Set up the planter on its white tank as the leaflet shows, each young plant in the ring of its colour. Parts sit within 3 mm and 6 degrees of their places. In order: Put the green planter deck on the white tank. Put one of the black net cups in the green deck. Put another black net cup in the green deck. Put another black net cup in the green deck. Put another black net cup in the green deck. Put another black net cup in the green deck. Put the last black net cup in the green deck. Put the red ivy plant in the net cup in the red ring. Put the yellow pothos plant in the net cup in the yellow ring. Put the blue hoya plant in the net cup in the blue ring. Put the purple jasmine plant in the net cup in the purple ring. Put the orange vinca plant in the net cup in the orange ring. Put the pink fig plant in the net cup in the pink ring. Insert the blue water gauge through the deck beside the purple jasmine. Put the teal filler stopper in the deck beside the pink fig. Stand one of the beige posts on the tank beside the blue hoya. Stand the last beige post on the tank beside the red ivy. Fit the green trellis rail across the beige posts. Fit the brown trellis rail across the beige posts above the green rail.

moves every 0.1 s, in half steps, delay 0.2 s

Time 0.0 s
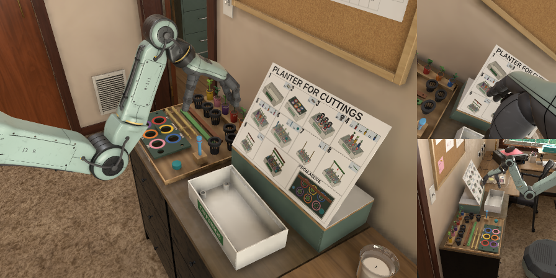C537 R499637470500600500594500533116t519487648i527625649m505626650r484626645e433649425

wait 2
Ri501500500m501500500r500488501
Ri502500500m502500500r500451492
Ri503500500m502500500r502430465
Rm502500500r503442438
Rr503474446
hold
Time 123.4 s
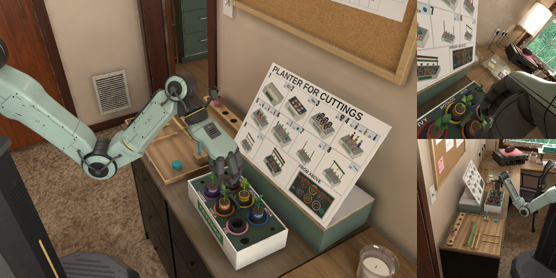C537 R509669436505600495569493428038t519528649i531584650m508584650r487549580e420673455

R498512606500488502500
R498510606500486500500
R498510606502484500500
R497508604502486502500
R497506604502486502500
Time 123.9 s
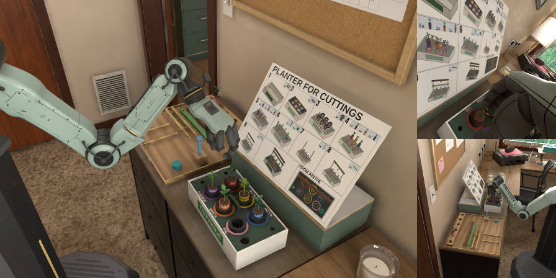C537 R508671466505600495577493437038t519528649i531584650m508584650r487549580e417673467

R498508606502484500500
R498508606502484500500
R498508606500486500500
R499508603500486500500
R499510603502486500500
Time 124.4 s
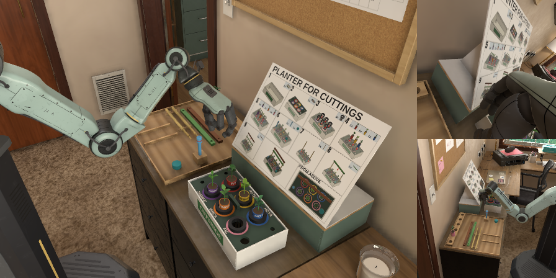C537 R507674495505600496586494449038t519528649i531584650m508584650r487549580e415671479

R498510606502486500500
R498508606502484500500
R500508605502484500500
R500508605502486500500
R500508605502486500500
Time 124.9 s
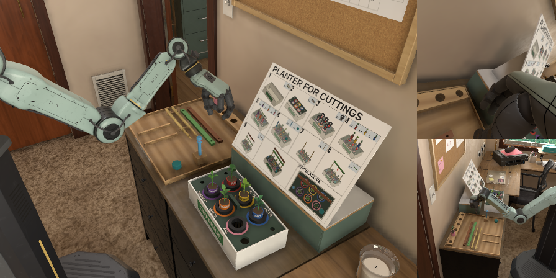C537 R506676524505600497592494461038t519528649i531584650m508584650r487549580e415665491

R500508605502484500500
R499508603502484500500
R499508603502486498500
R500508605502486498500
R499508603502486500500
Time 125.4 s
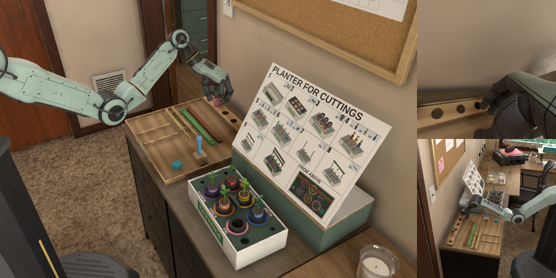C537 R506679553505600497596495474038t519528649i531584650m508584650r487549580e416656505

R498506597502486500500
R498504581502488500500
R501504559504492499500
R501502534504494497500
R500500514
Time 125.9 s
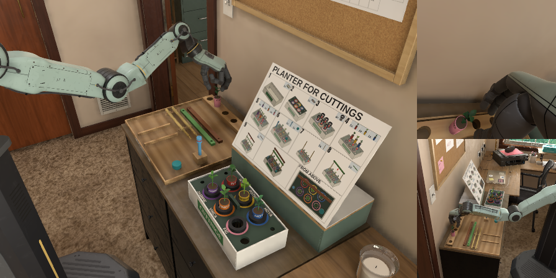C537 R505681579505600498599495486038t519528649i531584650m508584650r487549580e417642516

hold
R502500498
hold
hold
R502516500
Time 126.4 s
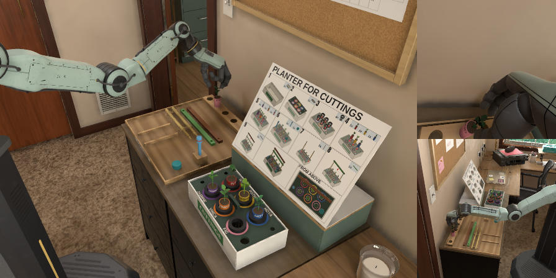C537 R505681582506600499599494487038t519528649i531584650m508584650r487549580e417642517

R504534499498500502500
R504552499
R502560500
R500552498
R500534500t501503500i499497500m500498500
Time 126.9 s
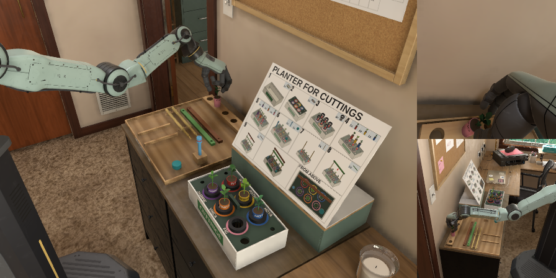C537 R506690582504600498599495487038t519528649i531584650m508584650r487549580e417642517

R500516500t501506500i499494500m500494500
R500506500i500494500
Rt500505500i500494500m500494500
Rt500505500i500495500m500495500
Rt500500499i500499500m500499500
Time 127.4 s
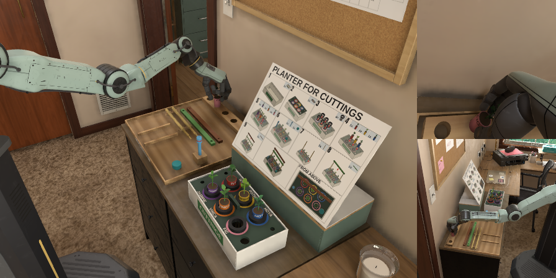C537 R506697582505600499599495487027t520533649i531579650m508579650r487549580e417643516

Rt500504499i500498499m500498499r500500499
R500498500t501509498i499496499m500497498r500500496
R500486500t501511498i499495499m500496498
R500474500m500496498r500500496
R498468500t500510497i499494498m500494498r500500497
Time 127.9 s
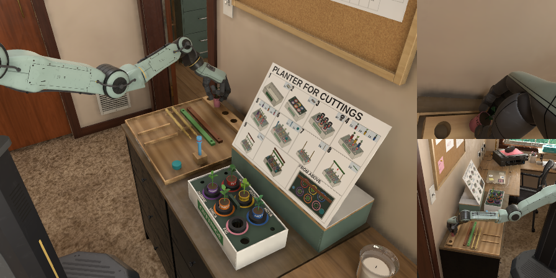C537 R506696582505600499599495487023t520535649i531577650m508577650r487549577e417643516

R500466498r500500497
R501470482r500500497
R502472461500502500500t501511498r500501497
R503474437
R504474419498502500500r500501497
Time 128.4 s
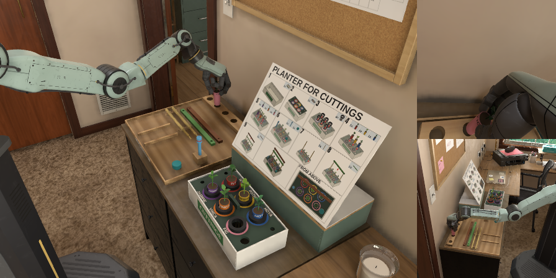C537 R506688579505600499599495487023t519535648i530576650m508576650r487549572e417646514

R504476404498502500500
R505478398
R505480396498502500500r500501498
R505480396
R504478394
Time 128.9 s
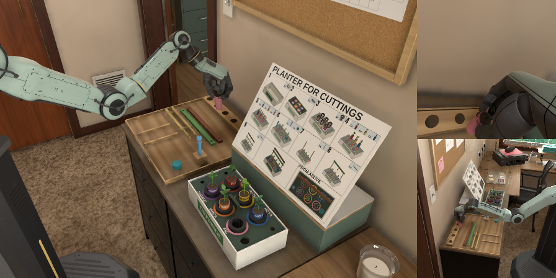C537 R508681555506600499599494486023t519535649i530576650m508576650r487550569e415660500

R506478394498502502500
R507478396
R505478396498502500500
R505476396498502500500
R507476396
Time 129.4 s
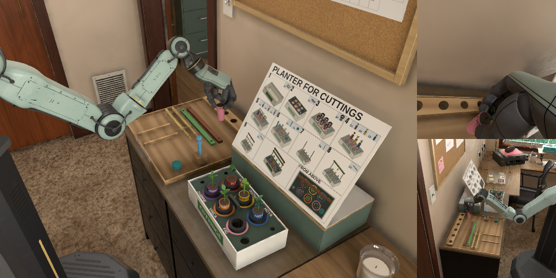C537 R509675526506600498599494485023t519535649i530576650m508576650r487551567e416667486

R507476396498502500500
R505478396
R507478396498502500500
R507478396
R507478398498502500500
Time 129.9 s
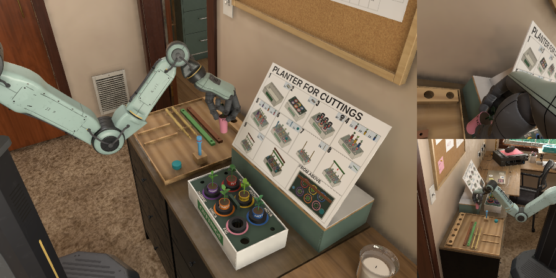C537 R511668498506600498598494483023t519535649i530576650m508576650r487551567e418671473

R507476398498502500500
R507476398498502500500
R507476398498502500500
R507480398
R509482396498502500500
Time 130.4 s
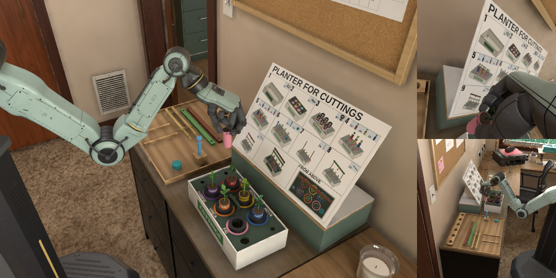C537 R513662469506600497598493482023t519535649i530576650m508576650r487551567e423670460

R511486395498502498500
R511494395500502498500
R509502396
R509508396500502500500t502511497i500495499r500501500
R509522400
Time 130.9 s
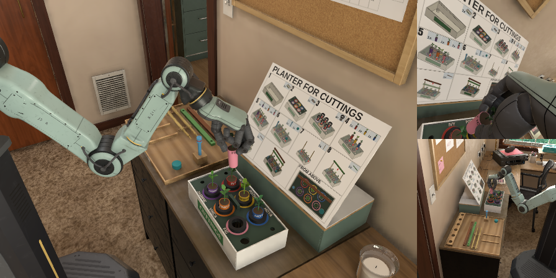C537 R516659440507600496598493481023t519535649i530576650m508576650r487551567e425668445

R506534404500502500500
R501546413
R499552425502502502500
R496546448502502502500
R497532468
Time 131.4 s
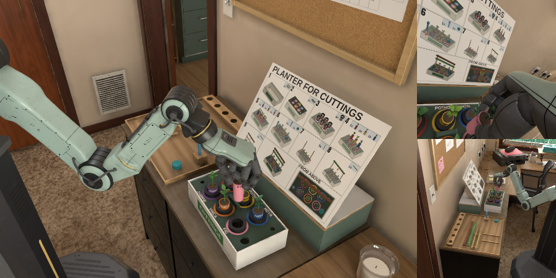C537 R518668414505600497598494480023t520535649i531576650m508576650r487552567e422670433

R498516486500502500500
hold
hold
hold
R498512500502498500500
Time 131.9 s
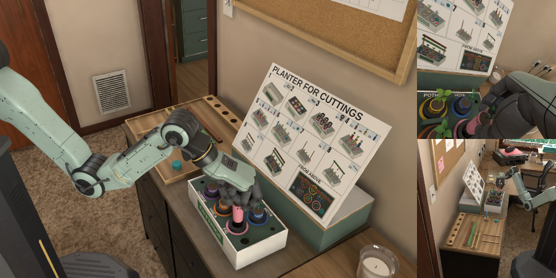C537 R518674408504600498597495478023t520535649i531576650m508576650r487552567e420671431

R498526498
R498548498502500500500
R500564500
R500558500
R500540500t501508498i499496499m500496499
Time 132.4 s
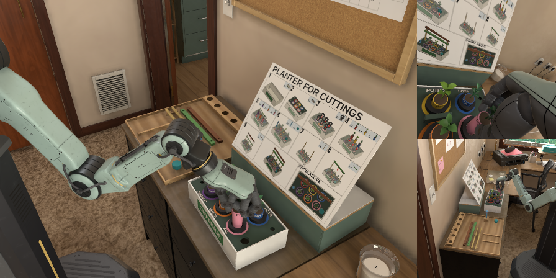C537 R517684408504600500598496479023t520535649i531576650m508576650r487552567e415674432

R498522500t500503500i500499500m500499500
R498508500t500499500i500501500m500501500
hold
Rt500499500i500501500
Ri500501500m500501500
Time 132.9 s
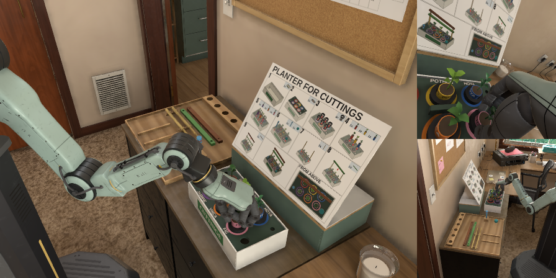C537 R517689408505600500598495479026t520533649i531577650m508578650r487552567e413676433

Rt500497500i500503500m500503500
Rt500494500i500507500m500506500r500498503
R500500500t500496500r500497507
Rr500497508
Ri499501500r500499507
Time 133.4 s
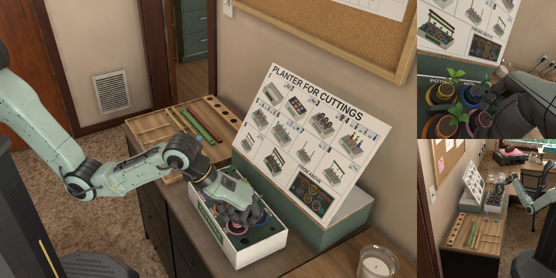C537 R517689408505600500598495479037t520528649i531584650m508583650r487550571e413676433

R500494500r500500505
R500482500r500500504
R500464500
R500442500
R499428504500498500500t500504500i500496500m500497500
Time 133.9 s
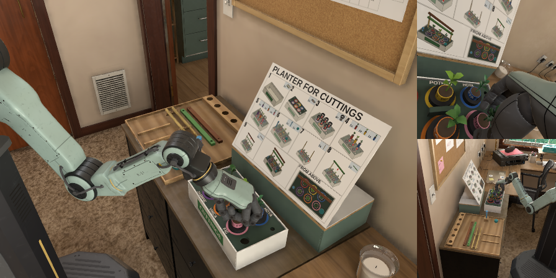C537 R517685408505600500598495479038t520528649i530585650m508584650r487548579e414675432

R493430519500496502500t500502499i500498499m500499499
R488440540500492502500t500506499i500496499m500497499r500500499
R480456570500486502500t500502500i500497500m500497500r500500501
R473472589500482502500i500499500m500499500r499500500
R468486598500480502500t500504499i500498499m500498499r500500498
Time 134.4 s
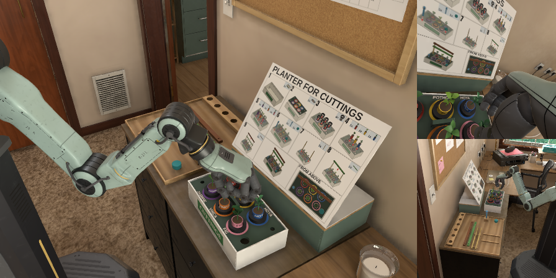C537 R515669417505600500599495485029t520533648i530580650m508581649r487548579e420671433

R468494600500480502500t500501500i500499500m500499500r501500500
R470500599501480504500t500502499i500499500m500499500r501500500
R469502602501480504500t500504499i500498500m500498500r500500498
R469502602500480502500t499498500i500501500m500501500r499500499
R468502600500480502500t500499500i500501500m500500501r500500501
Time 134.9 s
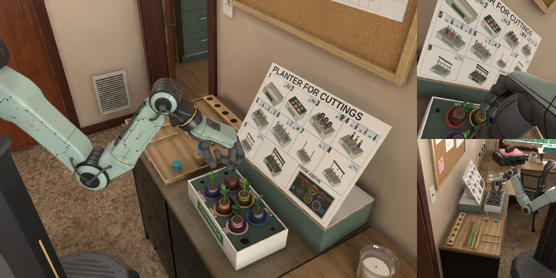C537 R506667444503600500600497503024t520536648i530578649m508579649r487548579e417674444

R468500600501480504500t500502500i500499500m500498500r500500501
R470500599501480504500t501508499i500496500m500496499r500500497
R470502599500480502500i500496499
R468504600502480502500t499495501i500501500m500502500r500500502
R468508598502480502500m500503501
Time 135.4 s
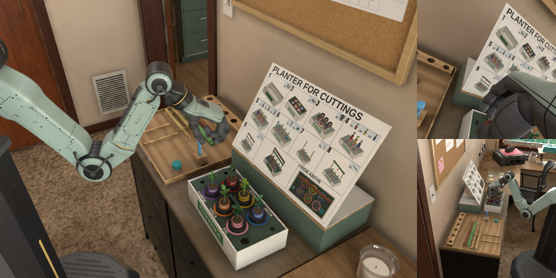C537 R497667471502600499598498522016t521541647i530576649m508576649r487548576e414677455

R471518593500480502500
R476536580500484502500
R481548560502488502500
R489544532
R496532511
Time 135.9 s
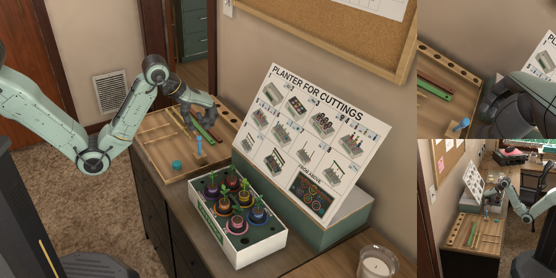C537 R489674494500600499593500537026t519534648i530578649m508579650r487548580e407680463

R500516502500498500500
hold
hold
hold
R498518500
R498536498502502500500
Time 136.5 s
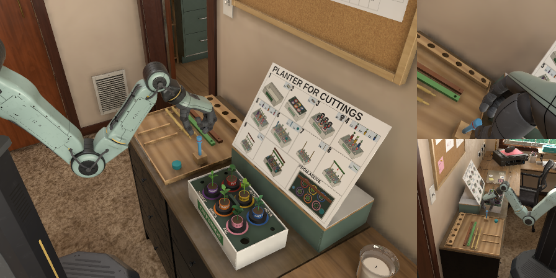C537 R489678496500600499592500539026t519533648i530578649m508579650r487548580e404681463

R500538498
R500532500t500502500m500498500
R500520500t500505500i500496500m500495500
Rt500508500i500493500m500492500
Rt500504500i500491500m500495500
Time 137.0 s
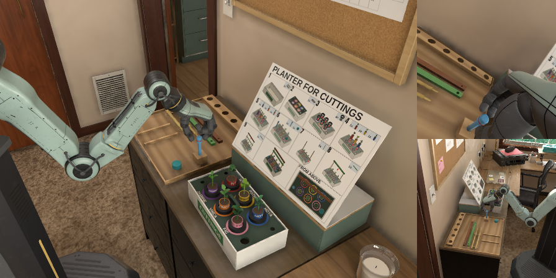C537 R489687496500600500592500538025t519534649i530578649m508578650r487548580e399684461

R500500500t500504500i500496500m500495500
Rt500499500m500499500
Rt501506499m500498499r500500499
R500498500t501511497i499497499m500496498r500500496
R500490500
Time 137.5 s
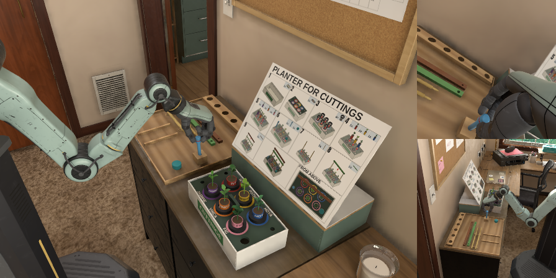C537 R489687496500600500592500538013t519539649i531571650m508571650r487548580e399684461

R500478500t501510497i499494498m499494498r500500496
R498462500r500500497
R500448498r500500497
R502436488500498500500m500495498r500501497
R502436471
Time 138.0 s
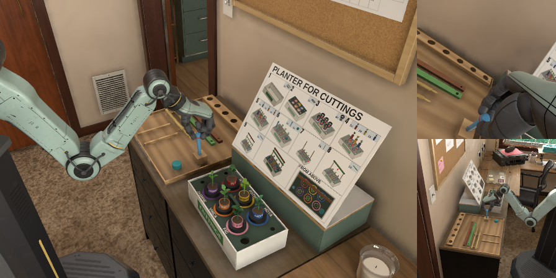C537 R489681496500600500592499538010t520541648i530571650m508570650r487549574e403682462

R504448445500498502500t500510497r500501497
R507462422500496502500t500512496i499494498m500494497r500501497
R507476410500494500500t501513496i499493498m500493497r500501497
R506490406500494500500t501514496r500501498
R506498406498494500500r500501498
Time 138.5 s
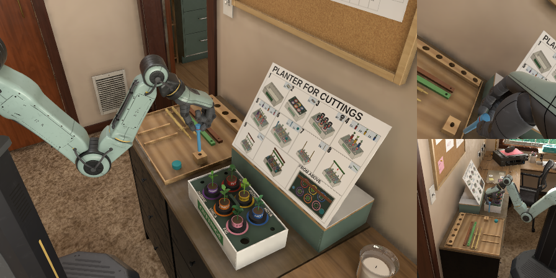C537 R490667482500600501591499541010t520542648i531571650m508570650r487550569e412678456

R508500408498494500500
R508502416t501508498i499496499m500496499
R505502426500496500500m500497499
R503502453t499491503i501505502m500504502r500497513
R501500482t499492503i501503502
